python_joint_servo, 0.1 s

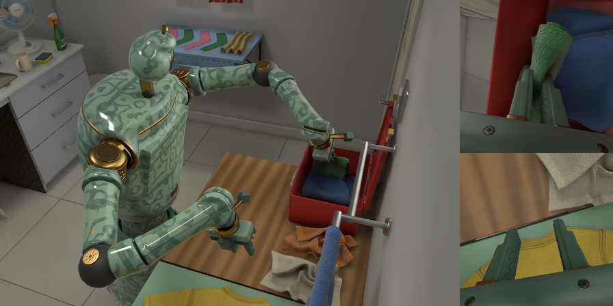R joints 85 65 -60 115 -124 103 -72, 511 -275 146, 21 25 -95, 98 -7 20, 39. L joints 117 15 -115 69 -134 106 12, 672 209 129, 25 47 -84, -4 -87 -50, 9. Torso joints 212. Base. Camera 752 -948 1026, -29 74 -61, 94 34 -4
right.servo_j([1.485, 1.137, -1.053, 2.013, -2.157, 1.801, -1.253])
right.gripper.move(0.039)
left.servo_j([2.051, 0.270, -2.013, 1.197, -2.331, 1.854, 0.216])
left.gripper.move(0.009)
torso.move(0.212)
base.move(0.000, 0.000, 0.000)

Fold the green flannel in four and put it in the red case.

left.servo_j([2.051, 0.269, -2.015, 1.197, -2.332, 1.855, 0.216])
left.gripper.move(0.005)
